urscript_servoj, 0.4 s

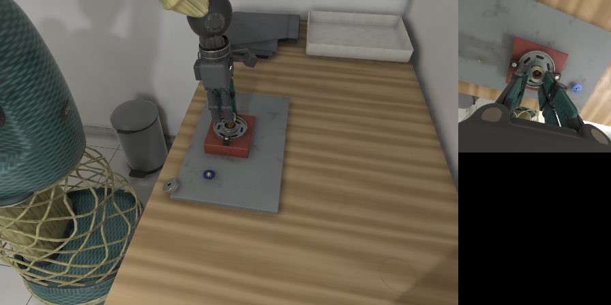R joints 162 -6 15 116 -3 -41 27, 633 -64 104, 8 -3 -100, -15 -99 1, 27. Torso joints 468. Camera 678 -658 601, -4 68 -74, 100 3 -3
servoj([2.8300, -0.1060, 0.2672, 2.0242, -0.0479, -0.7205, 0.4674])
rq_move(194)
set_torso([0.468])

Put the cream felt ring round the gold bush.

servoj([2.8192, -0.1091, 0.2652, 2.0312, -0.0482, -0.7024, 0.4675])
rq_move(205)
